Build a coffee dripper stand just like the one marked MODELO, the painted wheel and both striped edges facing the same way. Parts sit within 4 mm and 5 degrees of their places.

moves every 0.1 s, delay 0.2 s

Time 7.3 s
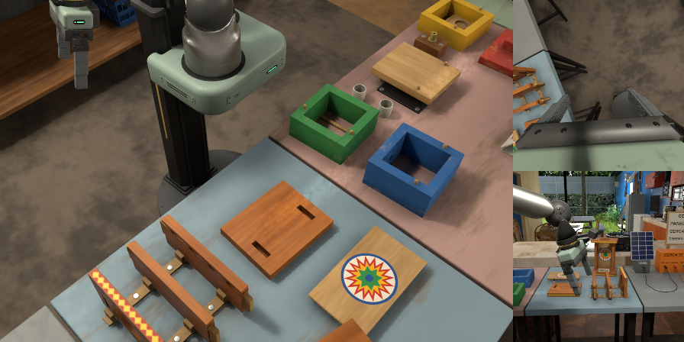C552 R416653430482595475452513587110e466575523

hold
R500498500
R500493500e500493500
R500486500e500484500
R500480500e500479500
R500476500e500479501
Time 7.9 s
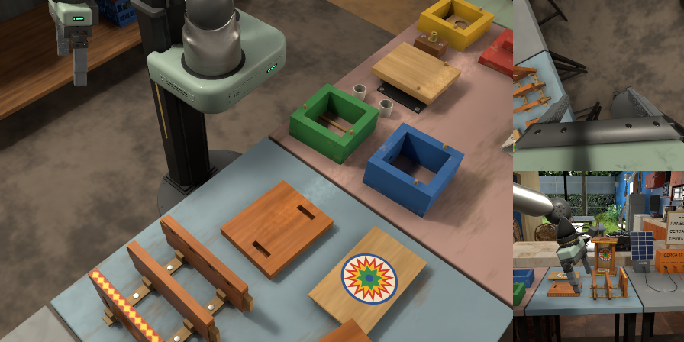C552 R416650430482595475452513587110e466574523

R500474500e500480501
R500477500e500480501
R500480500e500480500
R500481500e500480500
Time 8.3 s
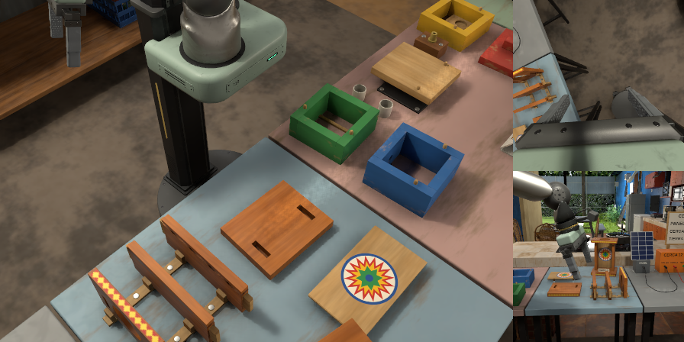C552 R416638430482595475452513587110e466562523

R500481500e500480500
R500480500e500480500
R500480500e500480500
R500480500e500480500
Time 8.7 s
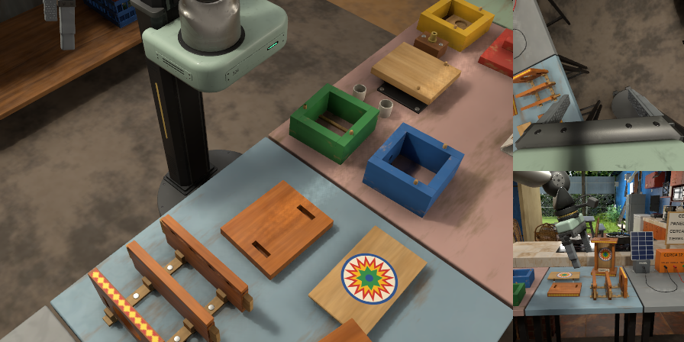C552 R416630430482595475452513587110e466553523

R500480500e500480500
R500483500e500480499
R500490500e500482498
R500496500e500490498
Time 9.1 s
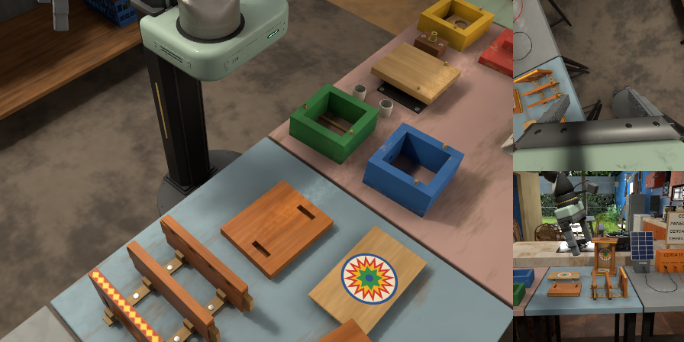C552 R416621430482595475452513587110e466544523

hold
hold
hold
hold
R502506495499508496493
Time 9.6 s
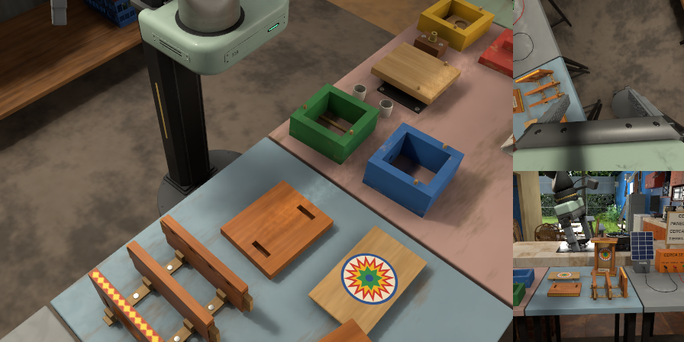C552 R416620430482595475452513587110e466542523

R504512490499516491481
R507518484499523486500
R509522481498529483487
R509524479498532483500
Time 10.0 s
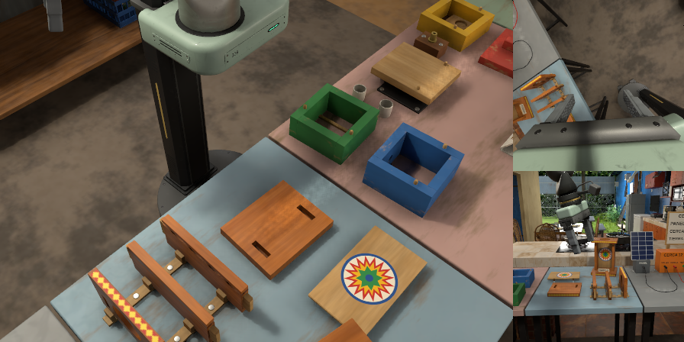C552 R418624427487596477469518593091e466541518

R509524478498532482488
R509523478498532482500
R509523478498532482492
R509522478499532482500
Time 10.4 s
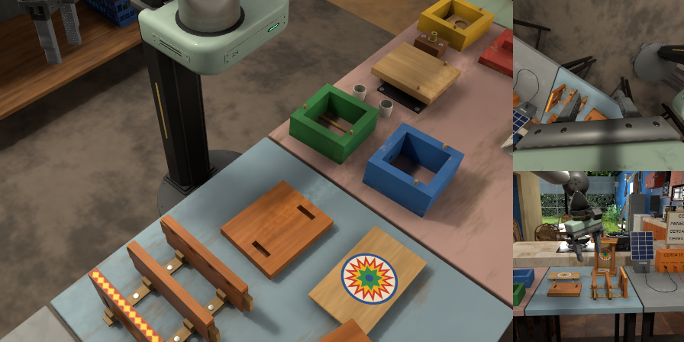C552 R422636416504597476529521593066e469541496

R508522478501532482493
R509522478502532481500
R510522479503532481496
R509520479504531481500
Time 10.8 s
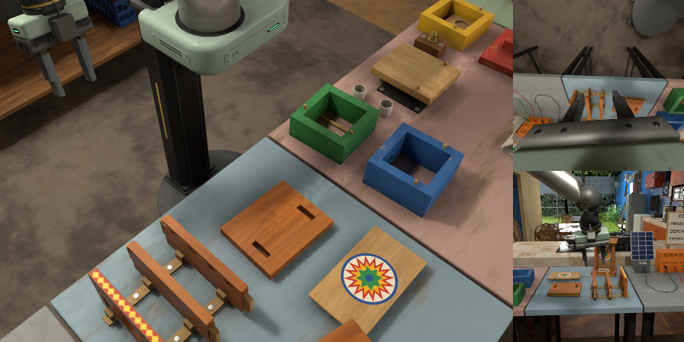C552 R426646406519594472574506567051e470545479

R508520479504530480500
R508520479505530480500
R509519480507530480500
R509518480508530479500
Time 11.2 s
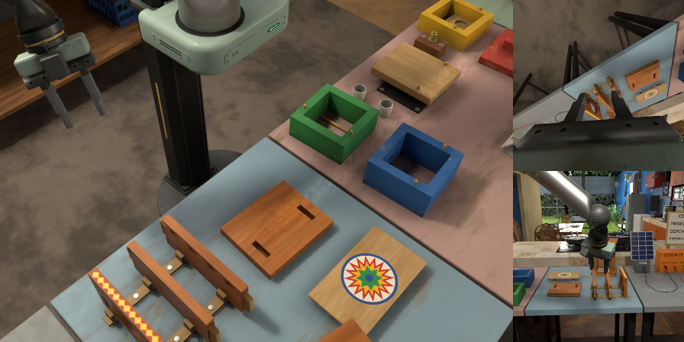C552 R429654398530589467593480530047e469550468

R508518480508529479500
R508517481509528478500
R508517481510528478500
R507517482511527477500
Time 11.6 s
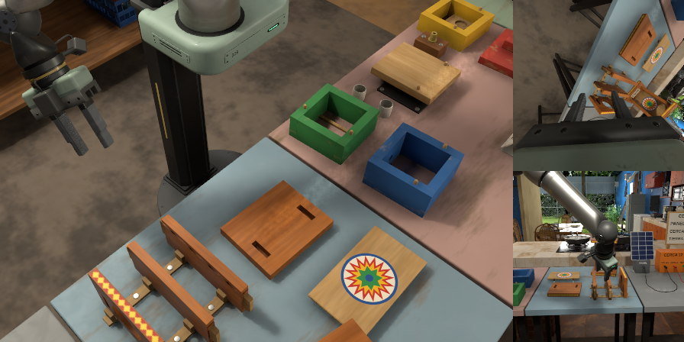C552 R433662389542582461585449484047e466557455

R507516482512526477500
R506516483513526477500
R506516484514525476500
R506515485514524475500
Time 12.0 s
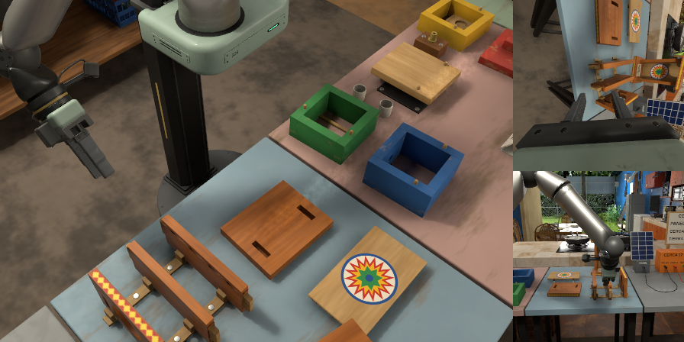C552 R437671379553572455542432440047e461568443

R506514485514524475500
R506513486515522475500
R504513487515521474500e489521486
R504513487515521474500
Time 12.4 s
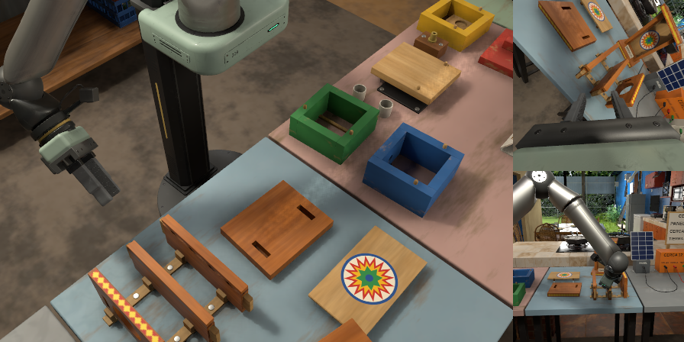C552 R439676374561562450496440420047e457574438

R504513486515521474500
R503512486515521475500
R503512488514519476500
R503509490511515481500
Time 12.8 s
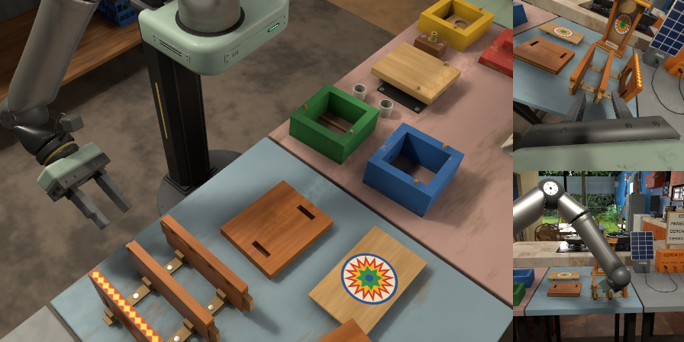C552 R441682367566549443451470418047e452583432

R501507493507511487500
R501503496504506493500
R501502498502503497500
R500501499501501499500
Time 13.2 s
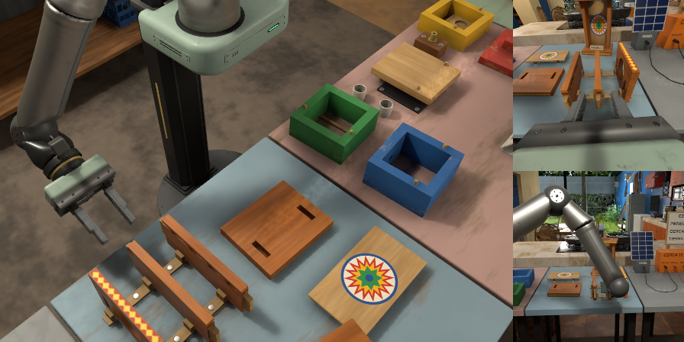C552 R442686364565541436431498428047e448588430

hold
hold
hold
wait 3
R509505493
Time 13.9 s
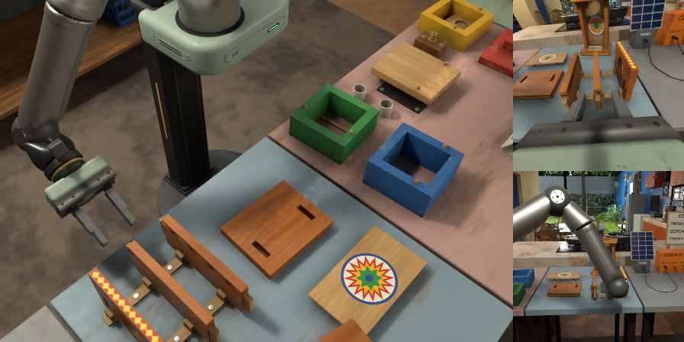C552 R442686363565541436430500429047e448589430

R519511484
R527516476
R528517474e515516487
R525516476
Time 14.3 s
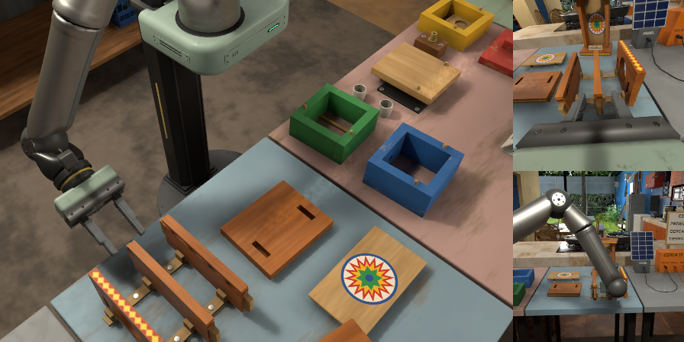C552 R447689358565541436430500429047e449590428

R520512481
R510506490
R503502497
R500500500
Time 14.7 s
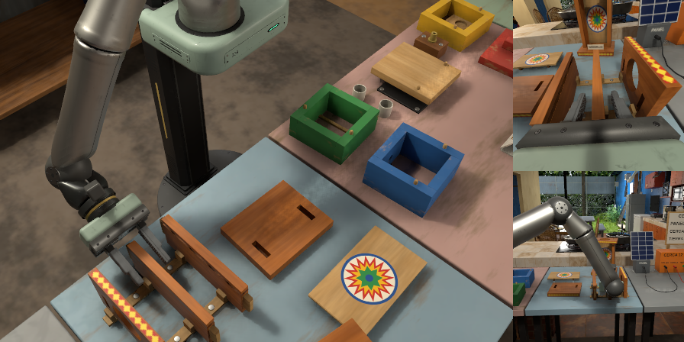C552 R458696349565541436430500429047e455597423

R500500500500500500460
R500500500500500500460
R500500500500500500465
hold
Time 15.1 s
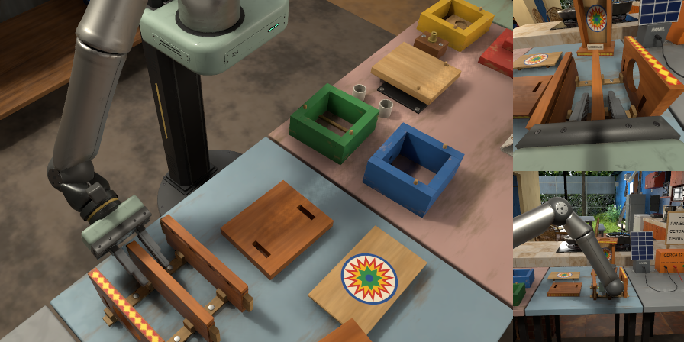C552 R458696348565541436430500429020e455597423

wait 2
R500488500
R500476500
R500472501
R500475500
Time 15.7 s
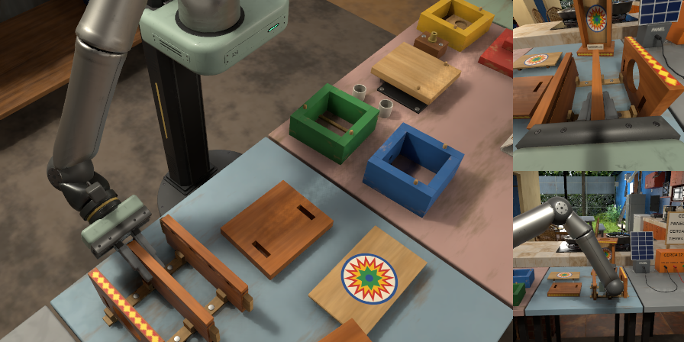C552 R458694348565541436430500429016e455596424

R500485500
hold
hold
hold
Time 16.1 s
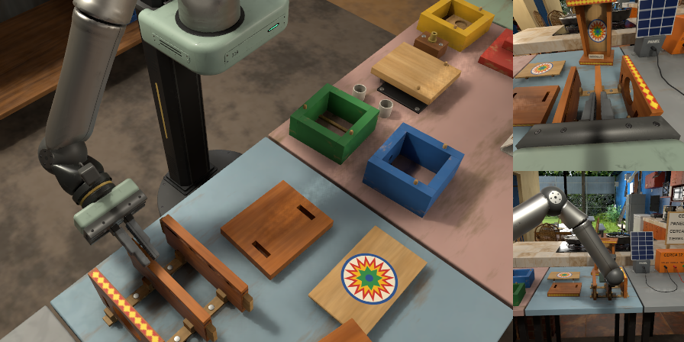C552 R458684349565541436430500429000e457588428

hold
R500500500500500500540
R500500500500500500540
R500500500500500500540
R500500500500500500512
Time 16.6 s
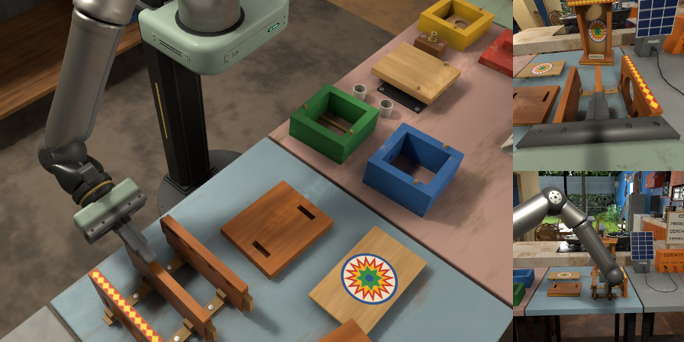C552 R458684349565541436430500429019e457588428

hold
hold
R499512501
R498524502
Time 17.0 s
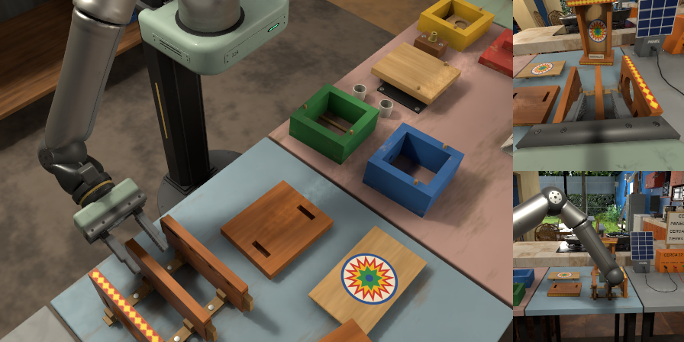C552 R458684349565541436430500429046e457588428

R497528502
R497524502
R498514501500501500500
hold
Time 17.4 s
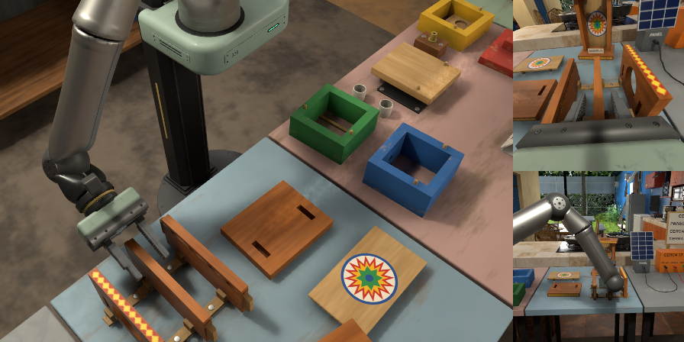C552 R457693349565541436430500429046e454596424

hold
R500500500500500500460
R500501500500500500460
R501500500500500500466
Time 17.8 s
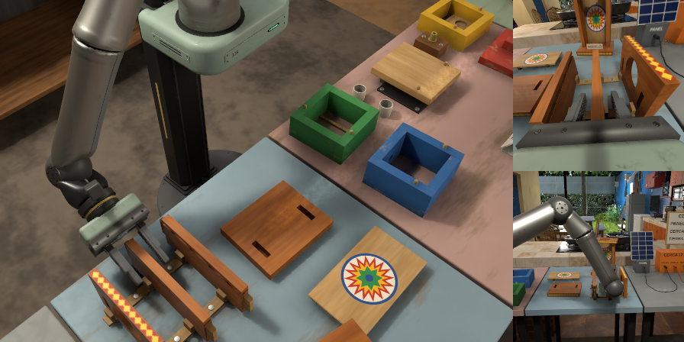C552 R456696350564541435429500430046e454597424

hold
hold
R500500500
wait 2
R500488500
R500476500
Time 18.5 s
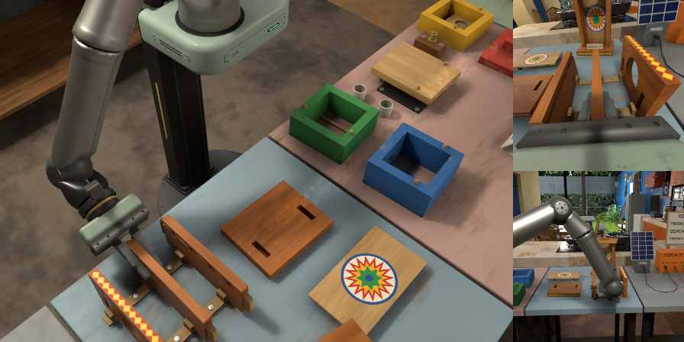C552 R457696350564541435429500430016e454597424

R500472500
R500475500
R500485500
R499494500
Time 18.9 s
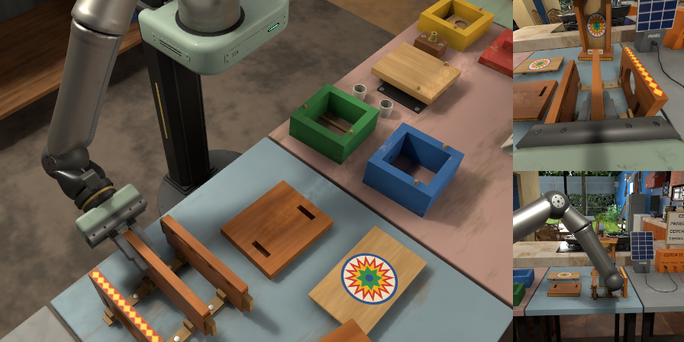C552 R457688350564541435429500430016e455590427

hold
hold
R508489500502500501500
R516478500505499503500
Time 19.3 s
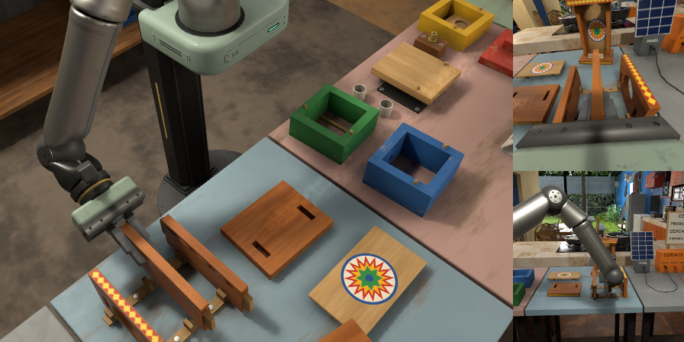C552 R457684350564541435429500430016e456588428

R524467502507499506500e529468517
R528461502509499507500
R533459502512499508500
R534461503514499511500
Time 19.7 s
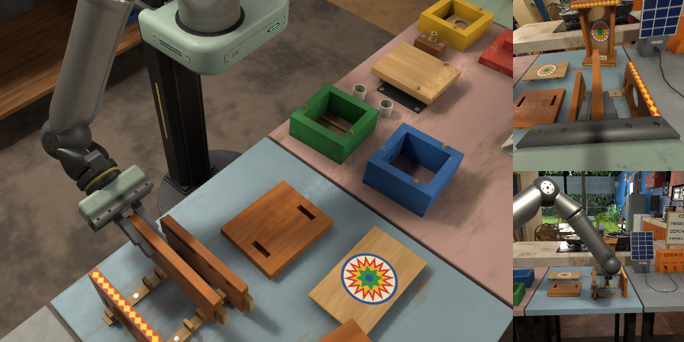C552 R464673350562551440430501429016e467574436

R535467505515499514500
R535475508517499515500
R532484508518499516500
R528490508518500517500
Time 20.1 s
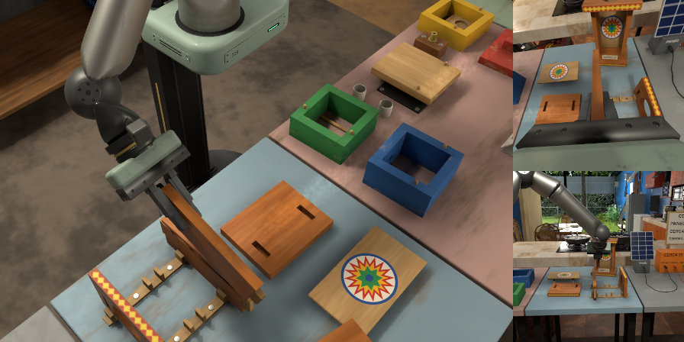C552 R478659352553570452430504429016e479564445

R525495509517500518500
R523499510517500518500
R519503509517500518500
R515507509518500519500
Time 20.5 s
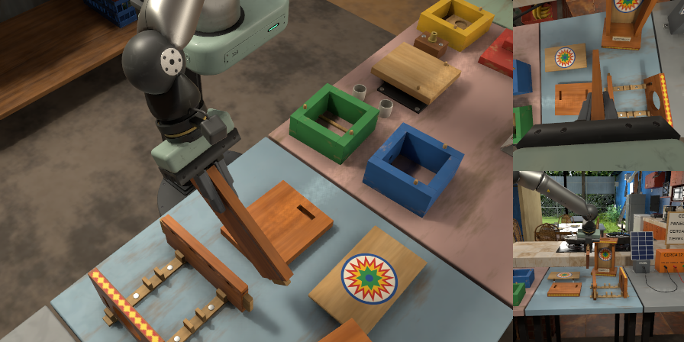C552 R492653356529593478429505430016e499565450

R513509509518500519500e533531485
R513509509517501518500
R513509510517501518500
R512508509516500518500
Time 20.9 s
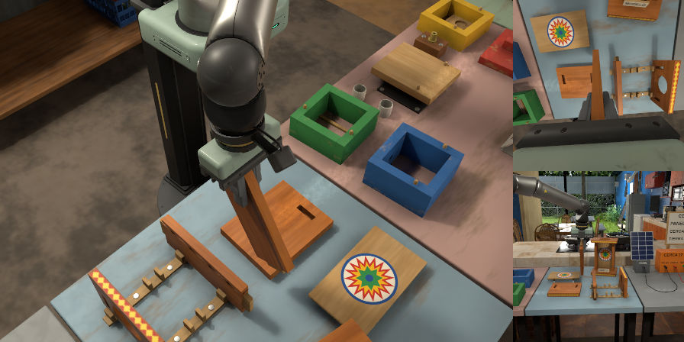C552 R497655359504600500428503431016e509573446

R510507507514500515500
R507507506510500510500
R503511504506500506500
R502515502
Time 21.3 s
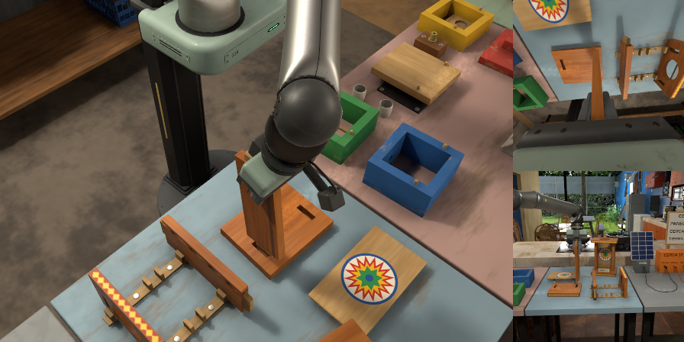C552 R503659363476594526427500432016e519591438

R501513500
R500506500500500500500
hold
hold
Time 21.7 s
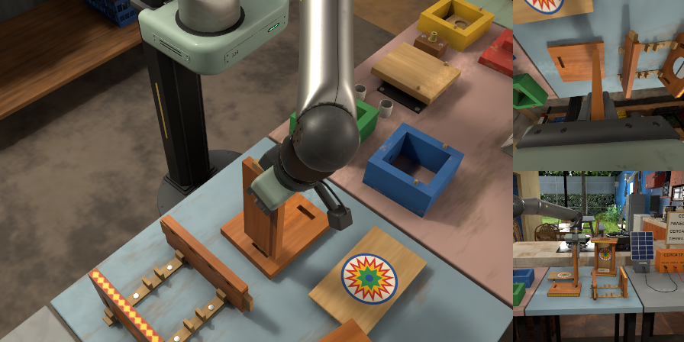C552 R504664364473592529427500432016e520594436

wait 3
R500500500
hold
hold
R499501500
R499502501
R499503502
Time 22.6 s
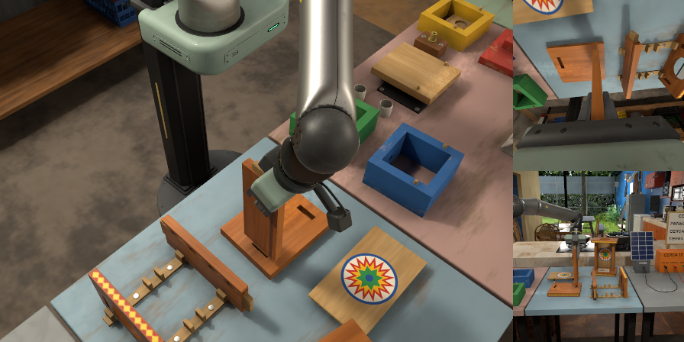C552 R504664364473592529427500432016e520594436

R499504501
R499505500
R500505500
R500505500
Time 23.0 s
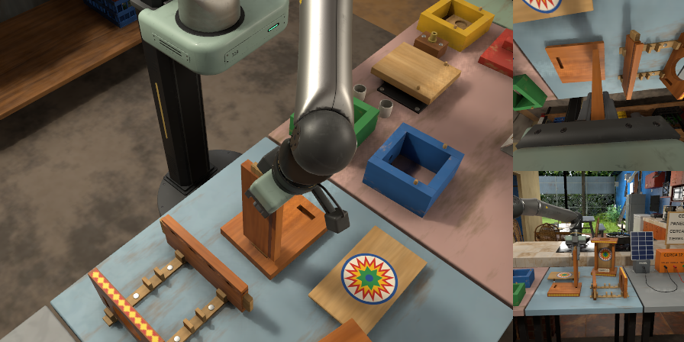C552 R503666365473592529427500432016e520594436

R500505500
R500505500
R500505500
R500503500
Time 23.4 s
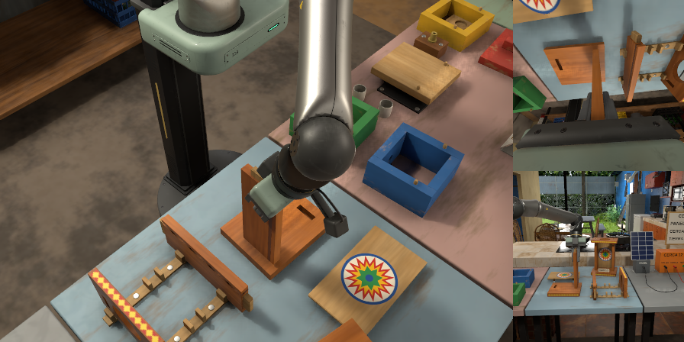C552 R503669365472592529427500432016e521595436

R500502500
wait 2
R500502501500500500530
R500501500
hold
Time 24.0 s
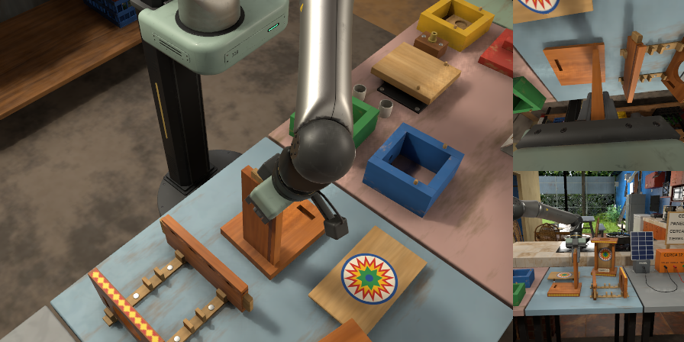C552 R503669365472592529427500432016e521596436

hold
hold
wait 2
R503488497
R507475492
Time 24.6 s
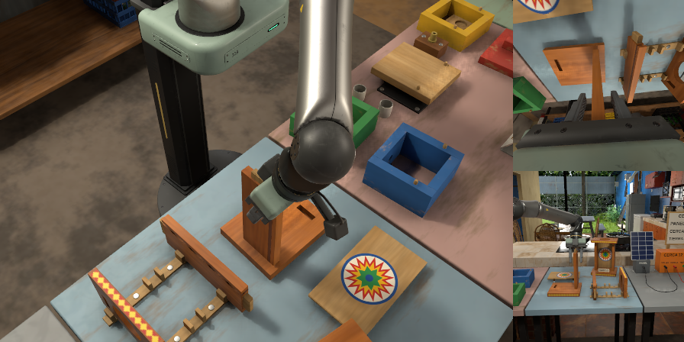C552 R503670365472592529427500432046e521596436

R511463488
R512458486
R507464488498500497500
R499475490496500494500
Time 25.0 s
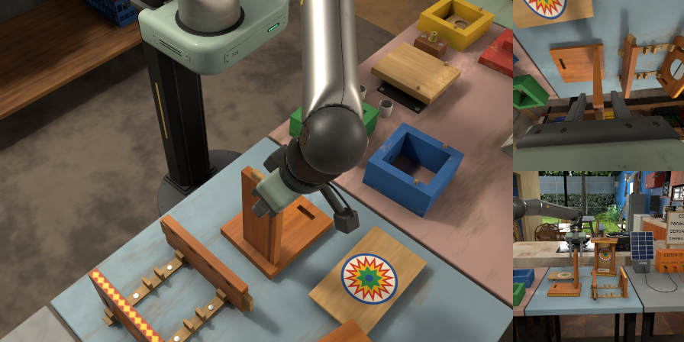C552 R506660361472592529427500432046e518596434

R489486491492500490500
R479496491488500487500
R472500493485500484500
R470503494484499482500
